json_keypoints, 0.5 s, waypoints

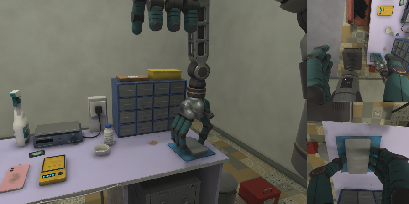R 409 -424 791, 0 0 -100, 100 7 0, 80, tips 0 -55 232, 37 53 234, 0 53 235, -37 53 234. L 739 -149 1300, 0 0 -100, 0 -100 0, 202, tips 0 120 232, 37 -117 234, 0 -117 234, -37 -117 234. Camera 925 338 1257, -36 -89 -29, -93 37 3
{"right": {"points": [409.1, -424.0, 911.4, 359.2, -426.9, 791.3, 459.0, -420.2, 791.4], "thumb": [0.0, -55.5, 231.8], "index": [36.8, 52.9, 234.3], "middle": [0.0, 52.9, 234.7], "ring": [-36.8, 52.9, 234.4]}, "left": {"points": [738.8, -149.2, 1419.9, 738.4, -259.9, 1299.8, 738.7, -38.2, 1300.1], "thumb": [0.0, 119.6, 231.8], "index": [36.8, -116.9, 234.5], "middle": [0.0, -116.9, 234.5], "ring": [-36.8, -116.9, 234.5]}}

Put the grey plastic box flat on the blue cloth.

{"right": {"points": [410.0, -423.8, 907.1, 367.2, -426.5, 787.2, 452.2, -420.9, 787.0], "thumb": [0.0, -44.4, 230.0], "index": [36.9, 46.5, 233.3], "middle": [0.0, 46.3, 233.7], "ring": [-36.9, 46.5, 233.5]}, "left": {"points": [738.5, -149.0, 1420.2, 738.3, -259.8, 1300.1, 738.5, -38.1, 1300.3]}}
